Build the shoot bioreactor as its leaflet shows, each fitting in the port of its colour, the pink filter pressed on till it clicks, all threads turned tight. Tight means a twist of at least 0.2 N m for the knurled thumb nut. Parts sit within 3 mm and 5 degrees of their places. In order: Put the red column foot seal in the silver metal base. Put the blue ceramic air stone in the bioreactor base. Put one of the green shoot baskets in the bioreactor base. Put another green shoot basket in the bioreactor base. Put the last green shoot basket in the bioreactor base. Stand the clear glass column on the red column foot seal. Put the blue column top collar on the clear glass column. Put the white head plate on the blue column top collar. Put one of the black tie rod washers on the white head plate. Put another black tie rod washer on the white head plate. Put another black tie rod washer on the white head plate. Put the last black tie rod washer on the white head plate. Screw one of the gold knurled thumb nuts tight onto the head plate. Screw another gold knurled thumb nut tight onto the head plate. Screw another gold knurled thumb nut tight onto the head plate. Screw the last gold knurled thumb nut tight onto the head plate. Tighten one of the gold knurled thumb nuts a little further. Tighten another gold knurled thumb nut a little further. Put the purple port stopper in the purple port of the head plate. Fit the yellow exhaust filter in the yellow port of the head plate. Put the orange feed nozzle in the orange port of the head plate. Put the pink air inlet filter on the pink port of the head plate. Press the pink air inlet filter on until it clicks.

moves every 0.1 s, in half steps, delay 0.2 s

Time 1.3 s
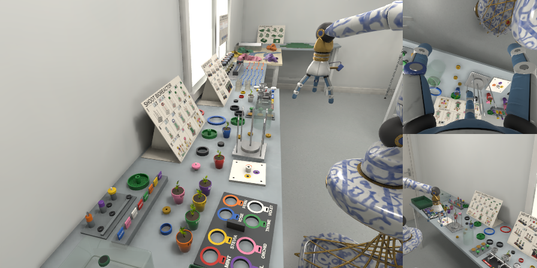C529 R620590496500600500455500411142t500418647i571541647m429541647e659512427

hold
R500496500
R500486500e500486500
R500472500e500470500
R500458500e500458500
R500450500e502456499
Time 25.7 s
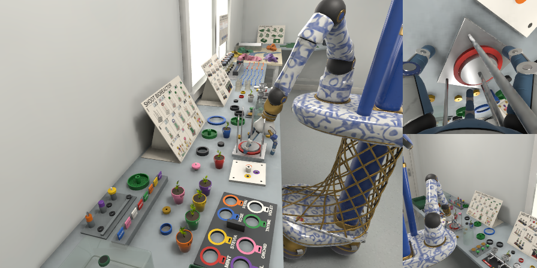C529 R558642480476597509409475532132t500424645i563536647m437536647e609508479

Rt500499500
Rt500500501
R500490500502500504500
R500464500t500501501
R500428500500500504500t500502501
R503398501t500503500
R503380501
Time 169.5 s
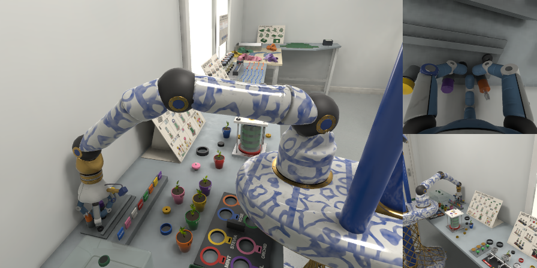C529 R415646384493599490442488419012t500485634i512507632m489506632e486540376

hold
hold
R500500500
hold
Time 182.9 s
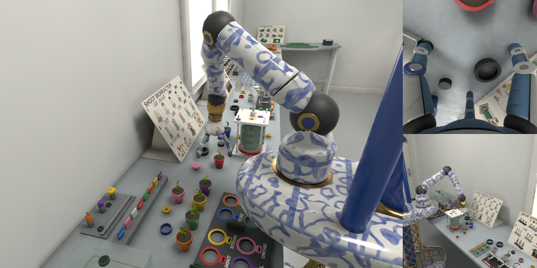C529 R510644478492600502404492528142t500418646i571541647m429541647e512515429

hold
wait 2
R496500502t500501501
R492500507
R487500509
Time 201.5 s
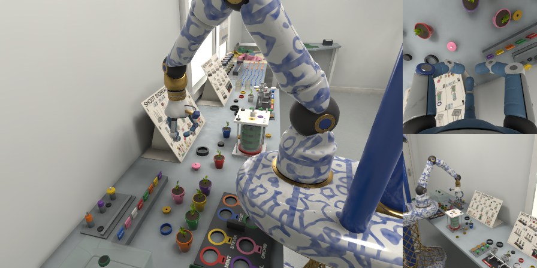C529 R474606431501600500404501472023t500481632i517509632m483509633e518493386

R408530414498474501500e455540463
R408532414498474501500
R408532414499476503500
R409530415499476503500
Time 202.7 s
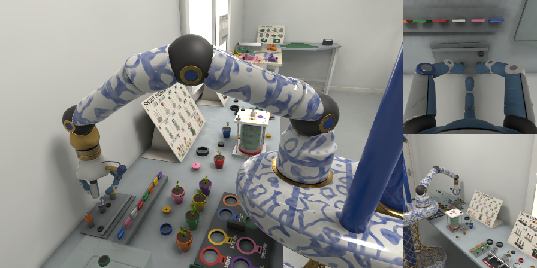C529 R422625382501600500429501430023t500481632i517509632m483509633e492526368

hold
hold
hold
hold
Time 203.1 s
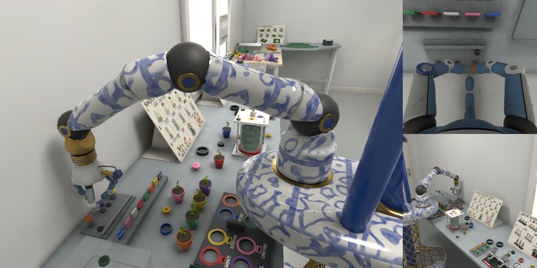C529 R420625382500600500429500429023t500481632i517509632m483509633e492527369

hold
R499498503
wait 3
R499510489496488502500t500497500i502502500m498502500
R496520480492476502500t500491500i507505500m493504500
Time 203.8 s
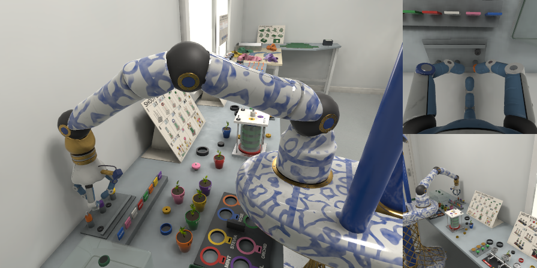C529 R420625382500600499429500429023t500481632i517509632m483509633e492527369

R493526474490466503500m493504500
R493528470489462506500
R494530467488462507500
R494532467489462508500
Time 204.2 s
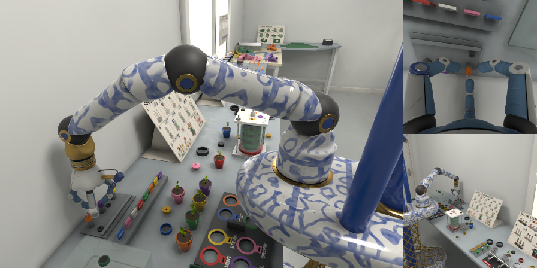C529 R419630377498600493446494416038t500473632i523514632m477513633e490529371

R492536468489464508500
R494540472489466508500
R495542482492478507500
R499544494e491528500
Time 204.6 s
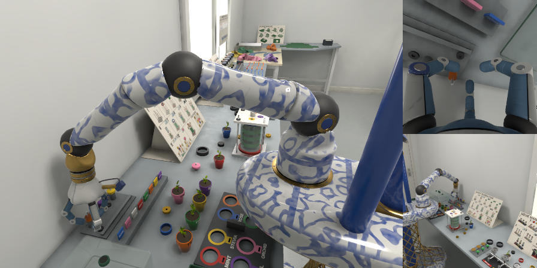C529 R417638370496599485471484406040t500472632i524514632m476514633e488533374

R500534500
R500522500
R501512502
R500510500
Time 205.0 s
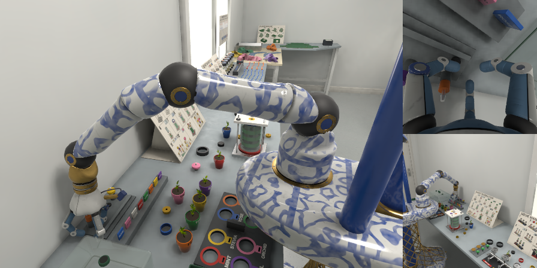C529 R417645369496599483475483405040t500472632i524514632m476514633e487537374

hold
R501502502
R499500507t500500501
R498500513
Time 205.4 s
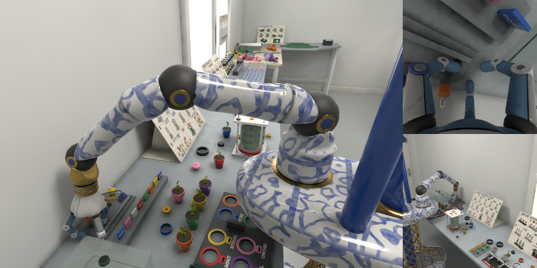C529 R417646369496599483474483405039t500473632i524514632m476514633e486538375

R495500516t500499501
R495502516t500498501
R497502515
R498502517t500498502
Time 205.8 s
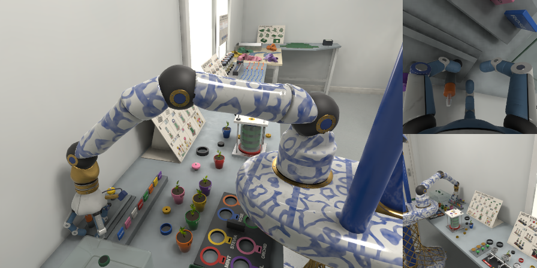C529 R416646372496599483474483405039t500473632i524514632m476514633e486539376

R496502518t500498502
R495502516
R497502515
R499502514t500497502
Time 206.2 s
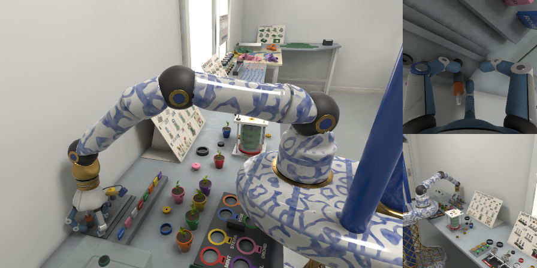C529 R416646375495599484474483405039t500473632i524514632m476514633e486540378

R499502510
R500502504
R501498502
R500492500
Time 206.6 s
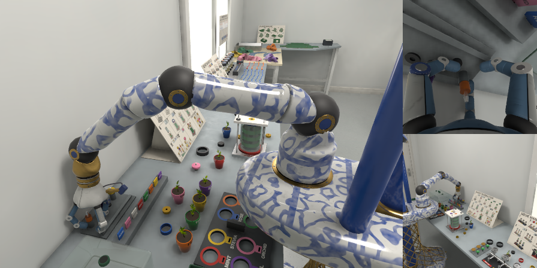C529 R415646377496599483474483405040t500472633i524514632m476514633e485540379

R500486500
R500484500t500501499
R500488500
Rt500502499
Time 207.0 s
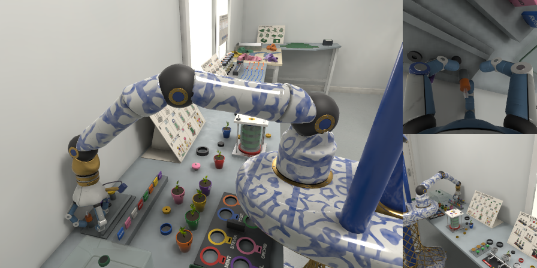C529 R415644377496599483474483405041t500470634i524514632m476514633e486539379

hold
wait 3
R502500499
hold
hold
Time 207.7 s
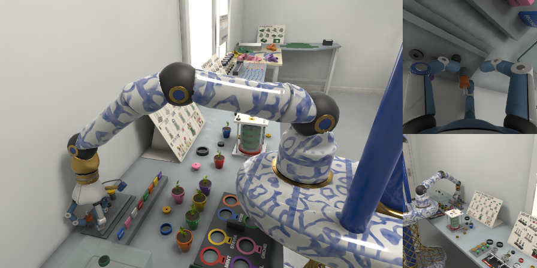C529 R415643377496598483474483405040t500472633i524514632m476514633e486538379

hold
R500474500
R503452501502502499500t500503500i498499500m503499500
R516452500504512498500t500505500i496497500m504498500
R530468502506524494500m504498500
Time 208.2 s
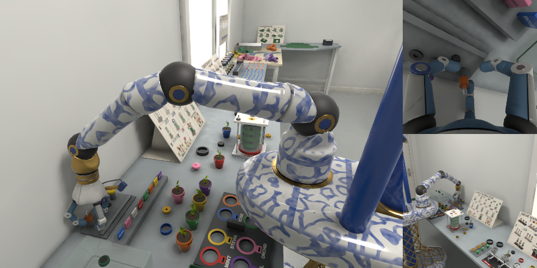C529 R415640377495598483474483405040t500472633i524514632m476514633e487535379

R536482503510534493500t500504500i496497500m504497500
R532494508511538492500t500503500i496498500m504497500e515480460
R512500514512538493500t500503500
R490502519512538493500t500501498i497498498m503498498
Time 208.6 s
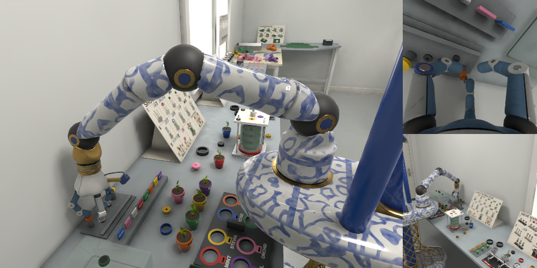C529 R421634378496599489456488411029t500478633i520511632m480511633e491527373

R475508525512538493500t500506496i491495494m509495494
R470518525511534494500t500500499i499499499m502499499
R481534515507520496500t500504499i495497498m506497498
R493542504t500498502i504502503m496503503
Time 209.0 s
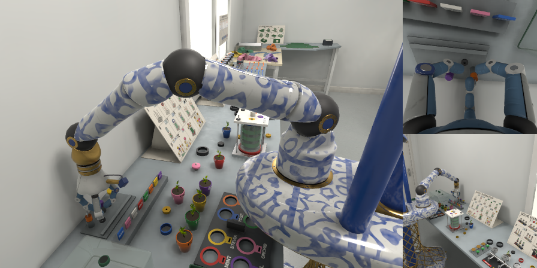C529 R419635383499600498433498426017t500482630i514508629m487507629e488534370

R498530501i503502503
hold
hold
hold
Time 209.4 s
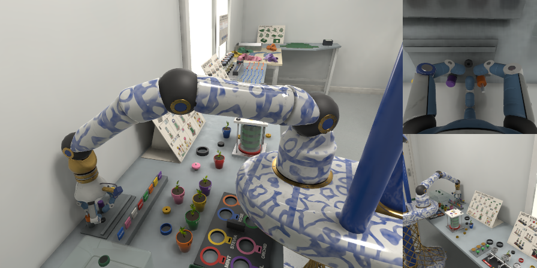C529 R417642384500600501429501429019t500481632i515508631m485509631e487540371

R503510501500502500500
R506522503
R506526503
R503522501498500501500
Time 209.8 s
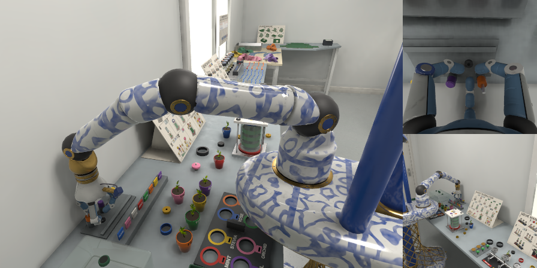C529 R417643384500600500429500430023t500480632i516509632m484510632e486541371

R500518500
R500516500
R500510500
R500504500
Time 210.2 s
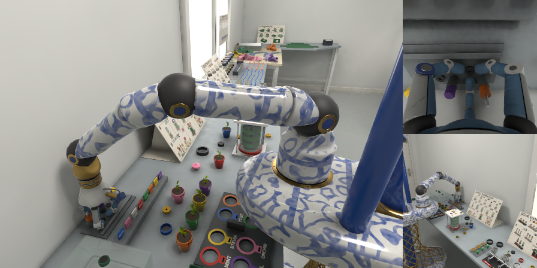C529 R418648384500600500429500430023t500480632i516509632m483510632e486543371

Rt500500501
Rt500503501i498499501m502499501
Rt500505501i496498501m503498501
Ri496498500
Rt500504500i496498500m504497500
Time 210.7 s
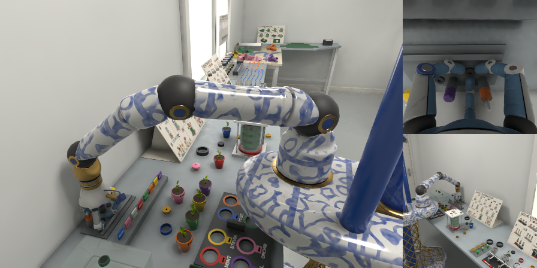C529 R418648384500600500429500430020t500482632i516509632m484509632e486543371

Rt500499500i499500500m500499500
Rt500500499i497498498m502498498
Rt500502498i496497497m504498497
hold
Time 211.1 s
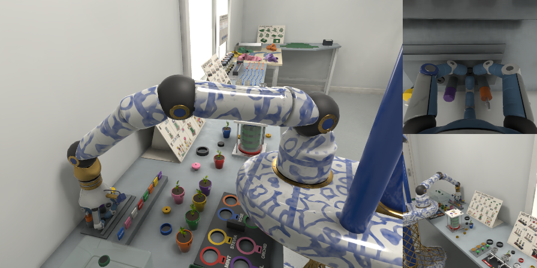C529 R418648384500600500429500430015t500485632i513507632m486508632e486543371

Ri497498498
hold
hold
R500498500
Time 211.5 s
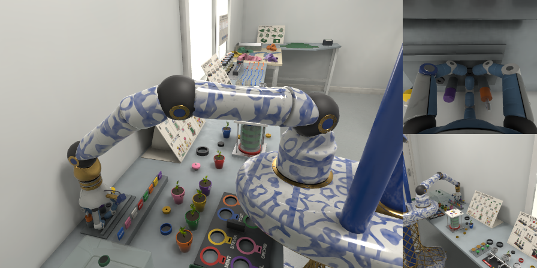C529 R418649384500600500429500430014t500485631i513507632m486507631e486543371

R500492500
R500486500
R500480500i496498498
R500474500t500503499i495497498m504498498
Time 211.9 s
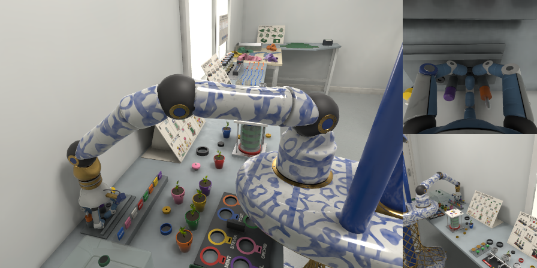C529 R418647384500600500429500430013t500485631i513507631m487507631e486542371

R500470500t500503498i495497497m505497497
R500478500t500504498i494496496
hold
hold
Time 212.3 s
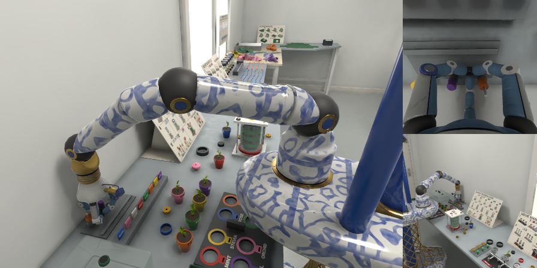C529 R418642384500600500429500430013t500485632i512507632m487507631e487539371

hold
R500468500
R504436503500502500500e513462491
R519410510500514500500
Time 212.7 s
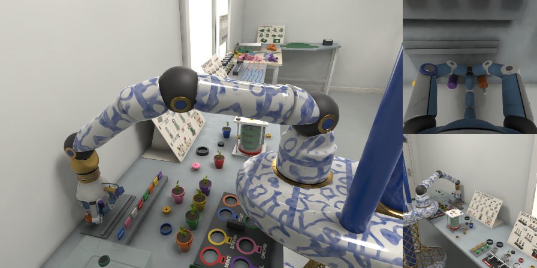C529 R418640384500600500429500430013t500485632i512507632m487507631e487537371

R541404521501530497500
R569422540501552497500
R596448555501572497500
R609464562499582498500
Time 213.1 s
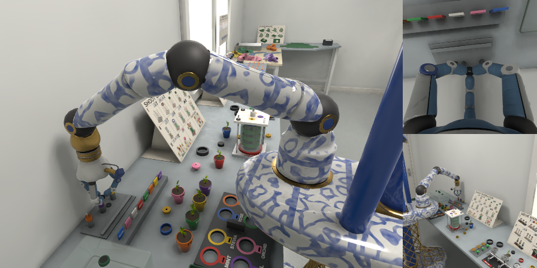C529 R426622389500600500416500446013t500485632i512507632m487507631e495521369

R612468564501584497500e553430492
R612470564501584497500e552440490
R611470562501586497500e552446495
R612470564501586497500e551452502
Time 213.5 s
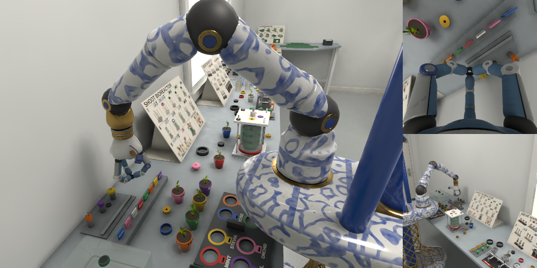C529 R448615401499600500400499502013t500485632i512507632m487507631e506506368

R612468564501584497500e549456503
R612468564501584497500e548460504
R612468564501584497500
R613470566500584496500
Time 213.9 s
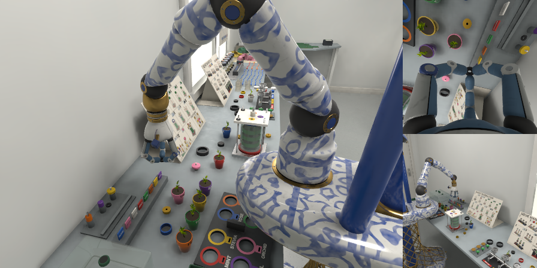C529 R471609414499600500419499558013t500485632i512507632m487507631e517495369

R611470567501584497500
R611468570501586497500e532480508
R611468570501586497500e522486506
R609468571501586497500e511492508
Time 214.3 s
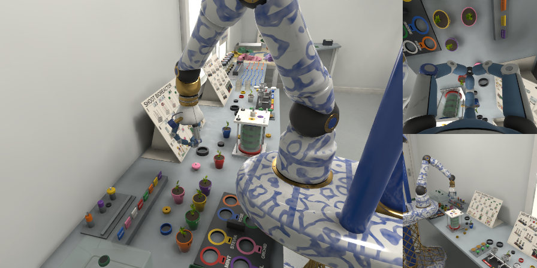C529 R492603425499600500458500591013t500485632i512507632m487507631e524490372

R608468573501584497500
R610468572501584497500
R612468569503584496500
R614468563503584496500
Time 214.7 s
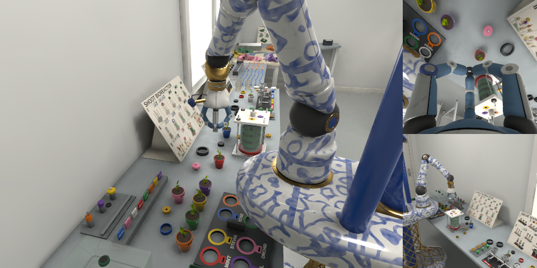C529 R517596441499600499525501597013t500485632i512507632m487507631e528487376

R617470560501584497500t500504497m504496498
R620470558501584497500
R620472558501584497500e473516563
R616480555500582496500
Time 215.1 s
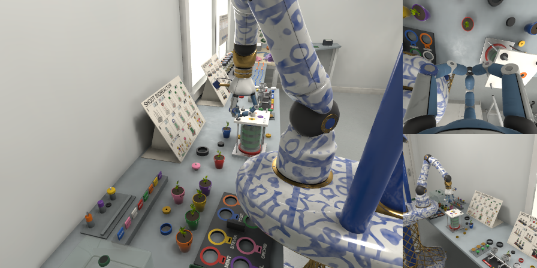C529 R540590453499600500575501566013t500485632i512507632m487507632e526488383

R605496550500574496500
R569524535501550497500
R533542519502524499500
R509534504
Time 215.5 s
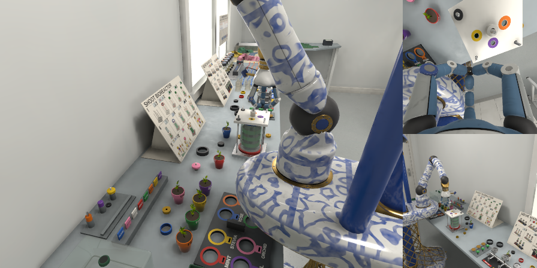C529 R559588462500600500597500525013t500485632i512507632m487507632e523490396

hold
Ri495496496m505497496
hold
R501502502
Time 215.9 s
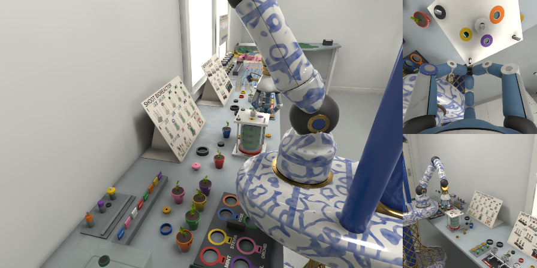C529 R561594463500600500598500519013t500485632i512507632m487507632e523491403

R501512502
R499522503499498498500
R498524501
R500518500500500500500
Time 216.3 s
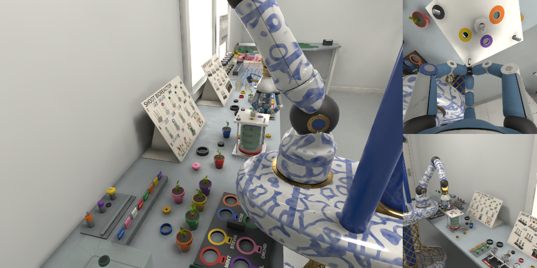C529 R561596463500600500598500520013t500485632i512506632m487507632e523492404

R500510500
R500506500
hold
hold
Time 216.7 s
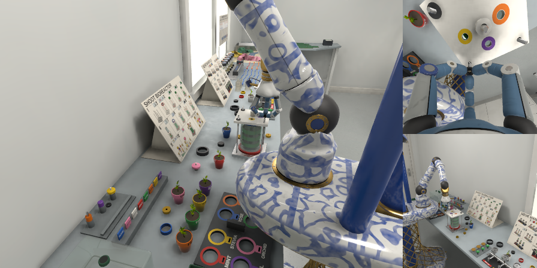C529 R561599463500600500598500520013t500485632i512506632m487507632e523493406

hold
R500502500
R500504500
R499504498501500502500
R499504498
R500506500
